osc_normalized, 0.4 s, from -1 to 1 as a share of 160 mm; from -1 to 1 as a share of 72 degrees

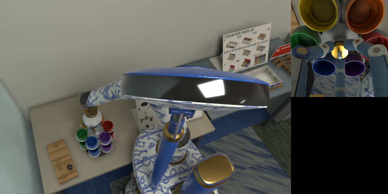R 302 325 197, 0 0 -100, -47 -88 0, 23, tips 0 -18 147, 18 6 145, -16 12 146. Base. Camera -292 381 1298, 51 -28 -82, -39 -92 7

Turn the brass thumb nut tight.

[0.001, -0.005, 0.001, 0.000, 0.000, 0.120, 0.60, 0.000, -0.063, 0.022, 0.070, 0.018, 0.021, -0.052, 0.057, 0.026, 0.000, 0.000, 0.000]
